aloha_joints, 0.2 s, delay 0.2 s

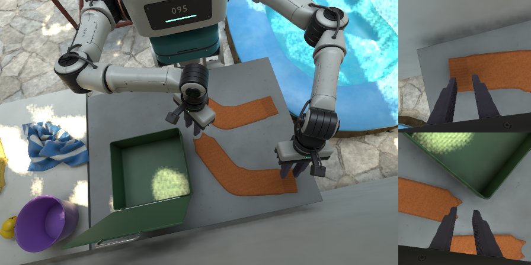R joints 103 11 -92 85 -83 99 -49, 468 -33 91, 7 -14 -99, -85 -53 2, 30. L joints 93 31 -87 60 -97 79 -155, 675 246 61, 30 -3 -95, -8 -100 1, 30. Torso joints 240. Base. Camera 711 1 748, -32 -2 -95, 18 98 -8
[1.623, 0.538, -1.518, 1.049, -1.697, 1.378, -2.704, 0.23, 1.795, 0.187, -1.599, 1.483, -1.456, 1.723, -0.848, 0.24, 0.240, 0.000, 0.000, 0.000]

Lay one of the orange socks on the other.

[1.570, 0.524, -1.524, 0.974, -1.723, 1.284, -2.771, 0.23, 1.695, 0.074, -1.675, 1.289, -1.551, 1.633, -0.827, 0.24, 0.240, 0.000, 0.000, 0.000]
